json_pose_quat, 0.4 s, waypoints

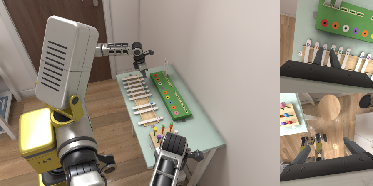R 298 -286 261, 0 0 -100, 0 -100 0, 110. L 508 409 85, 21 -2 -98, -7 -100 0, 23. Base. Camera 114 -502 947, 26 64 -72, 93 -37 1
{"right": {"position": [0.298, -0.286, 0.261], "rotation": [0.000, 1.000, -0.001, 0.000], "gripper": 0.110}, "left": {"position": [0.508, 0.409, 0.085], "rotation": [0.005, 0.994, -0.035, 0.108], "gripper": 0.023}, "base": [0.000, 0.000, 0.000]}

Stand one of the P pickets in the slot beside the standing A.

{"left": {"position": [0.471, 0.413, 0.050], "rotation": [-0.004, 0.995, -0.032, -0.092]}}
